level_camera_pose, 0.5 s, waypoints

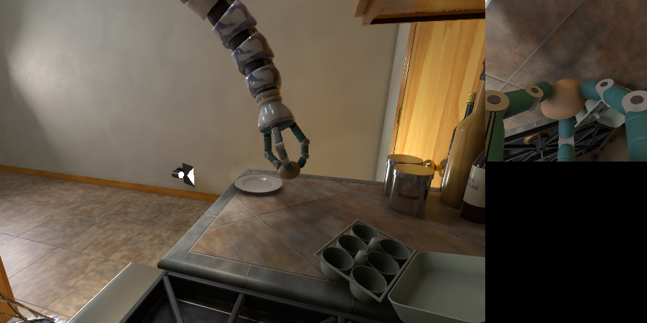R 108 204 600, 27 88 -40, 62 -48 -62, 36, tips 0 -25 147, 22 13 146, -24 14 146. Camera 318, 0 31 95, 100 1 0
R527551400527588460562452438036t500500500i500500500m500500500

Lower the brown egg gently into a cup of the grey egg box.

R541550377549578461512449415021t500511496i489494495m513492495
